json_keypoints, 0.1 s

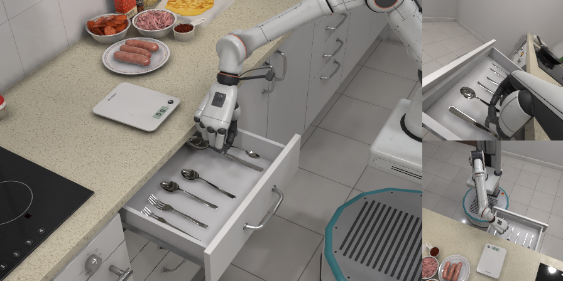R 532 415 842, -3 -7 -100, -7 100 -7, 0, tips 25 54 154, 27 75 156, 9 61 100, -14 58 89, -30 57 81. Camera -112 1458 1941, 42 -63 -66, -85 -53 -3
{"arm": {"points": [535.5, 424.3, 961.7, 532.6, 405.5, 842.8, 531.2, 425.4, 841.4], "thumb": [24.9, 54.0, 153.8], "index": [26.9, 74.9, 156.0], "middle": [9.1, 61.5, 99.8], "ring": [-14.0, 57.9, 89.4], "little": [-30.4, 56.6, 80.8]}}

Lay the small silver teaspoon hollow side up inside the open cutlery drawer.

{"arm": {"points": [541.4, 443.2, 921.1, 531.6, 432.0, 801.6, 528.7, 451.9, 801.7], "thumb": [25.4, 57.0, 152.4], "index": [27.3, 72.4, 154.8], "middle": [9.0, 61.5, 99.8], "ring": [-14.1, 58.0, 89.3], "little": [-30.0, 56.6, 80.8]}}
